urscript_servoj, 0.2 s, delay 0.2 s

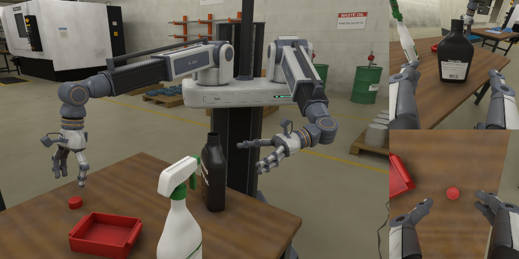R joints 47 84 197 1 -71 80, 509 -655 97, 16 -15 -98, -61 -79 2, 80, tips 0 -49 146, 12 48 147, -12 48 147. L joints -7 66 73 83 -72 -21, 525 -124 145, 12 -97 -23, -99 -12 1, 126, tips 0 75 145, 12 -74 147, -12 -74 147. Torso joints 645. Camera 1208 -343 489, -93 7 -35, 8 100 -2
servoj([0.8198, 1.4607, 0.197, 0.0191, -1.2423, 1.3986]) # right
rq_move(94) # right
set_thumb([0.000, -0.049, 0.146]) # right
set_index([0.012, 0.048, 0.147]) # right
set_middle([-0.012, 0.048, 0.147]) # right
servoj([-0.1285, 1.1489, 0.073, 1.4516, -1.2538, -0.3648]) # left
rq_move(0) # left
set_thumb([0.000, 0.075, 0.145]) # left
set_index([0.012, -0.074, 0.147]) # left
set_middle([-0.012, -0.074, 0.147]) # left
set_torso([0.645])

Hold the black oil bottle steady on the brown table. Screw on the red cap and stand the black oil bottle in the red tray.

servoj([0.8145, 1.4339, 0.204, 0.0052, -1.2219, 1.4323]) # right
rq_move(93) # right
servoj([-0.1298, 1.1476, 0.074, 1.4483, -1.2602, -0.3660]) # left
